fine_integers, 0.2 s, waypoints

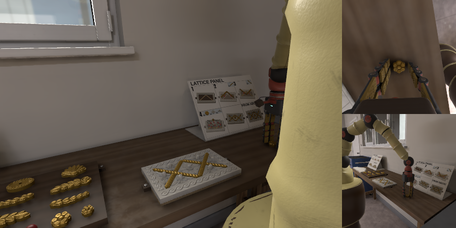R 468 -373 826, 0 0 -100, -98 17 0, 48. Base. Camera -51 256 1160, 91 -32 -27, -35 -94 -5
46829,-37324,82606,-20187,24036,3,4821,0,0,0

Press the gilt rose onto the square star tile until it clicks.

46838,-37342,82510,-20185,24030,-50,4821,4,11,0
